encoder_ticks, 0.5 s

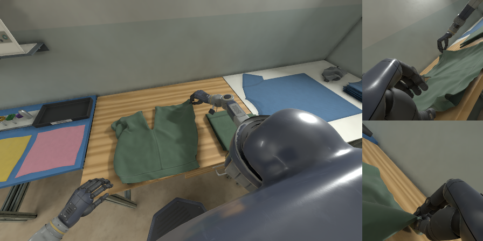R joints 78 46 -69 55 119 -48 -89, 568 -452 175, 53 22 -82, 76 30 58, 0, tips 15 40 125, 22 51 126, 5 49 126, -12 47 121, -28 49 110. L joints 78 80 -147 102 28 43 19, 340 142 198, 28 -61 -74, -32 67 -67, 31, tips 15 -24 124, 21 -70 125, 4 -70 125, -12 -70 122, -28 -72 109. Torso joints 574. Base. Head -34 52. Camera 95 -43 769, 51 -35 -78, -56 -83 0
2938,2575,1261,2671,3406,1502,1041,0,15,40,125,22,51,126,5,49,126,-12,47,121,-28,49,110,2937,2962,373,3214,2370,2537,2260,31,15,-24,124,21,-70,125,4,-70,125,-12,-70,122,-28,-72,109,574,0,0,2048,1657,2635

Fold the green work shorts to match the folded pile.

2938,2574,1272,2604,3443,1460,970,0,19,76,105,19,30,116,5,37,119,-12,47,121,-28,49,110,2937,2961,373,3213,2370,2537,2260,31,15,-23,124,21,-70,125,4,-70,125,-13,-70,121,-27,-72,109,574,0,0,2048,1657,2635
